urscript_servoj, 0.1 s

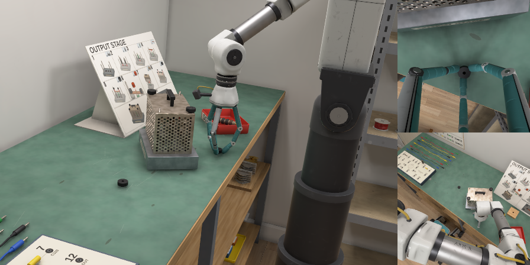R joints 54 74 -96 105 -114 54 -45, 321 -363 12, 0 0 -100, -9 -100 0, 19, tips 0 -16 198, 15 8 199, -14 7 199. Torso joints 541. Base. Camera 8 906 560, 27 -89 -36, -94 -32 9
servoj([0.9369, 1.2907, -1.6838, 1.8299, -1.9926, 0.9406, -0.7928])
rq_move(227)
set_thumb([0.000, -0.016, 0.198])
set_index([0.015, 0.008, 0.199])
set_middle([-0.014, 0.007, 0.199])
set_torso([0.541])
set_base([0.000, 0.000, 0.0000])

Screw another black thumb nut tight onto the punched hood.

rq_move(249)
set_thumb([0.000, -0.002, 0.194])
set_index([-0.006, -0.003, 0.191])
set_middle([0.006, -0.002, 0.191])
